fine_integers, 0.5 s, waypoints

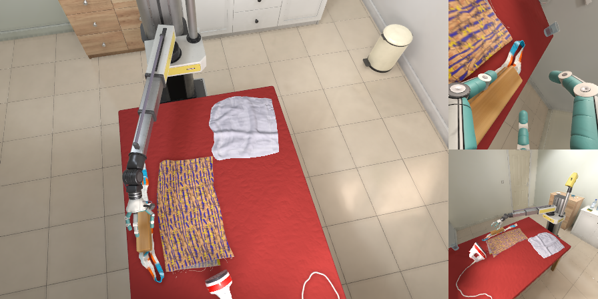R 1050 -260 129, 81 -8 -58, 20 -89 41, 98, tips 0 -57 146, 49 28 146, -50 29 147. Camera 1444 39 1603, -44 10 -89, 20 98 1
105018,-25969,12899,25089,5425,12686,9811,0,-5746,14637,4873,2822,14646,-4964,2881,14669

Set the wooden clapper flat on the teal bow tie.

105006,-25969,18421,25249,5458,12473,9823,0,-5824,14636,4880,2852,14648,-4933,2876,14674
